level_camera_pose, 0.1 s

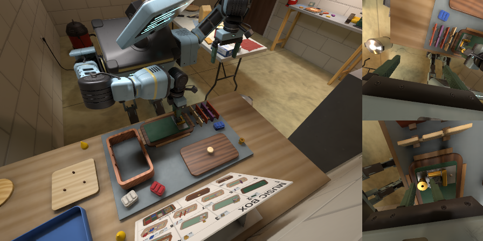R -3 611 581, 0 100 0, 46 0 -89, 36. L 212 378 715, 0 100 0, -89 0 -45, 110. Base. Camera 681, 3 76 65, 100 -3 0
R499653395500600500546500411036 L553594429500600500411500455110 B500500500

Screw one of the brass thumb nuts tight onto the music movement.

R499653395500600501583501444036 L553595429
